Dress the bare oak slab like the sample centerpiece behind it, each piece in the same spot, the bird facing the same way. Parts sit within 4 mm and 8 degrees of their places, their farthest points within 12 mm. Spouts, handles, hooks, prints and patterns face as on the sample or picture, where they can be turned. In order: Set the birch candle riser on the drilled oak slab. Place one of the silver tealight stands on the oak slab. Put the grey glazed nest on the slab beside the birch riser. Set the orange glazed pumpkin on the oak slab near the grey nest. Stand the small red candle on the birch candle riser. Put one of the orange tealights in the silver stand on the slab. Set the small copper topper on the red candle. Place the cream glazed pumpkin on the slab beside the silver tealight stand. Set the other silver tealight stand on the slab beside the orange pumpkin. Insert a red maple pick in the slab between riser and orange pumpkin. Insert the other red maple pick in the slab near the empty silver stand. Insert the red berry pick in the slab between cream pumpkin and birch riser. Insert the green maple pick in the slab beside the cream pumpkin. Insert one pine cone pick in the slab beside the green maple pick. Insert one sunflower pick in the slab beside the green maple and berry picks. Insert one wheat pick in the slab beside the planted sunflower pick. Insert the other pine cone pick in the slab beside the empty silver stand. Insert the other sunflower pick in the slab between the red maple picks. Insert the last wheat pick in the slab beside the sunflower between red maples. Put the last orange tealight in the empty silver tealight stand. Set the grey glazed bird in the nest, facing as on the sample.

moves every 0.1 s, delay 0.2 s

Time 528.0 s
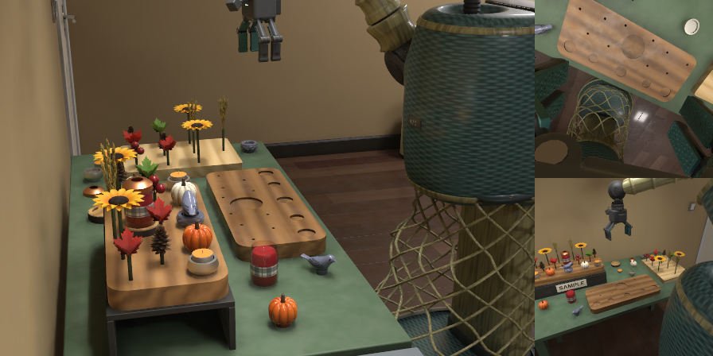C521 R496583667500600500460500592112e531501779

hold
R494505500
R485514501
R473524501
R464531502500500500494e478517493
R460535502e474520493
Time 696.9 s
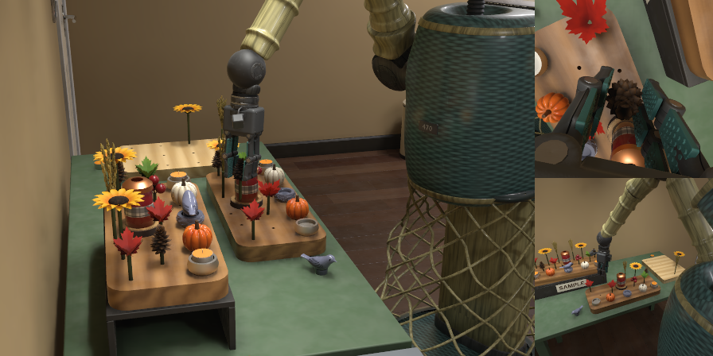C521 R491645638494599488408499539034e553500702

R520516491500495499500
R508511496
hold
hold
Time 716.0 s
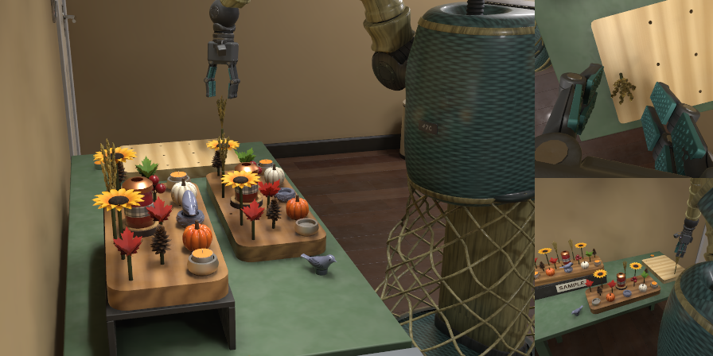C521 R466635779495598483404500529056e539491748

R500505498
hold
R501500500
R500500500500500500460
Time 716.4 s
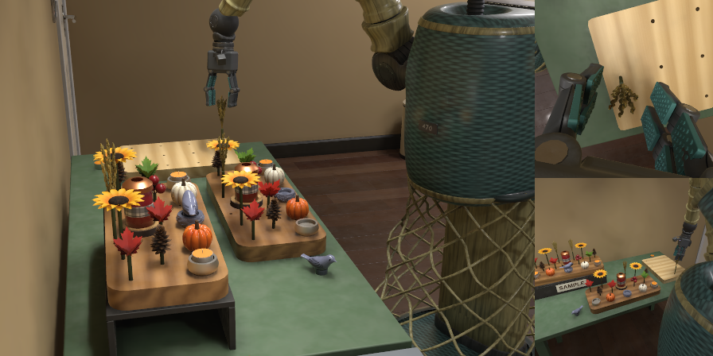C521 R466640778495598483404500529056e537491749

R500500499500500500460
R500499499500500500460
R500499500500500500463
hold
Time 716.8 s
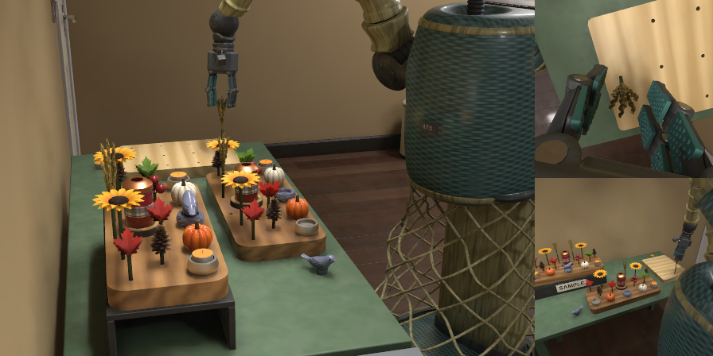C521 R466640778495598483404500529028e537491749

hold
hold
hold
R501489500
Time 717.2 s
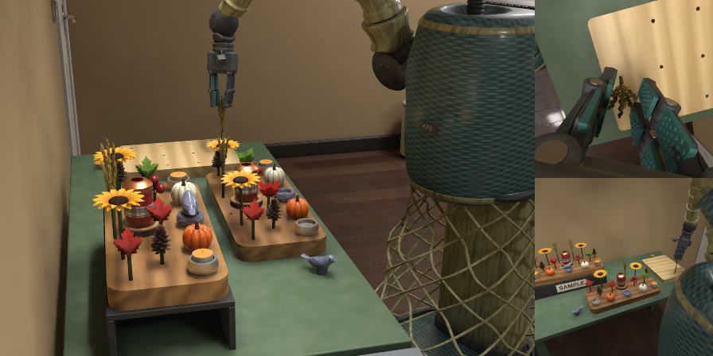C521 R466640778495598483404500529027e537492750

R500478499
R498471494501499500500e517494483
R493470488501498500500e516496478
R483475475500497500500e509500477
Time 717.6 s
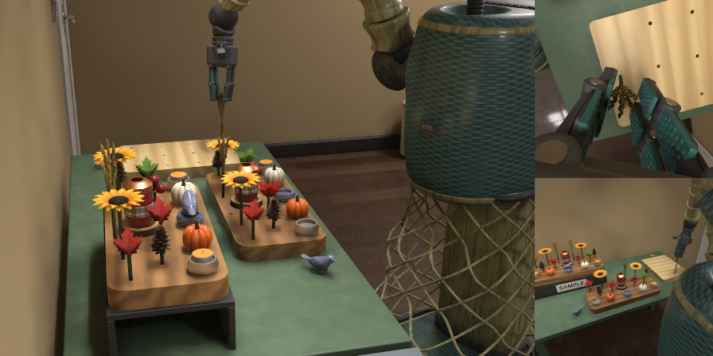C521 R465632777495598483404500528027e542489746

R475480464500496500500e502503476
R471483459500495500500e499505476
R471482457499494500500e498506479
R473483457499494501500e498506480
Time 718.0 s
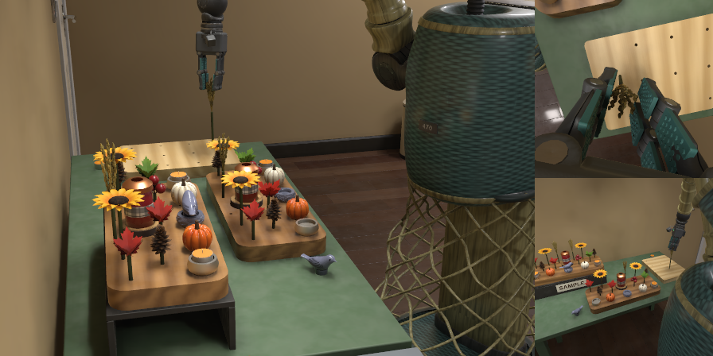C521 R456622763496599484403500522027e544490735

R474484456499495501500e498506481
R477486453499495500500e498507480
R481487451499494500500e499507479
R486489449500494501500
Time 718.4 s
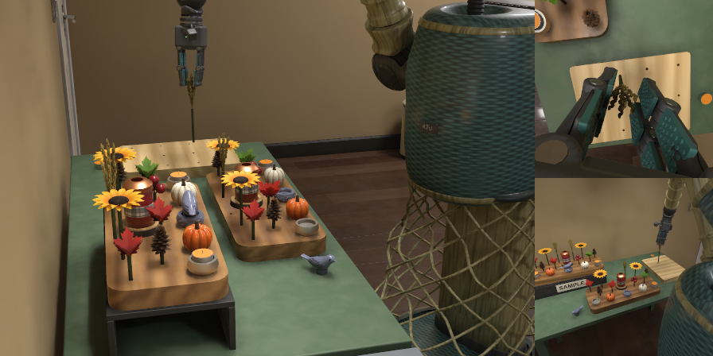C521 R445615743498599483401500514027e543494725

R491492448500495501500
R496495447499495500500e505506480
R499497446499494500500e506506479
R504499446499494500500e509506478
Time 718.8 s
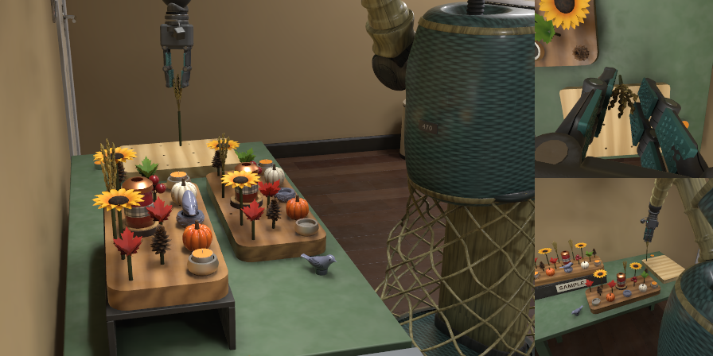C521 R440611720499599483400500506027e545497714

R509500447499495500500e512506478
R513501448499495500500e514505479
R517503450500494500500e516504480
R522505452500494500500e519503480
